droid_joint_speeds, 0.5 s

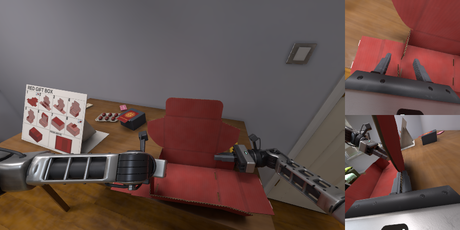R joints 29 44 -37 67 -38 73 -94, 481 -200 66, 17 98 -10, 97 -18 -15, 2. L joints 69 32 -90 123 -148 84 82, 432 49 85, 59 -12 -80, -19 -98 0, 60. Torso joints 379. Base. Head -2 32. Camera 129 -3 494, 85 -3 -53, -4 -100 0

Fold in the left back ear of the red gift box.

[-0.09, 0.03, 0.07, 0.12, -0.02, -0.07, -0.20, 1.00, -0.11, -0.09, -0.02, -0.28, 0.10, -0.13, -0.10, 0.86, 0.001, 0.000, 0.000, 0.000, 0.00, 0.00]
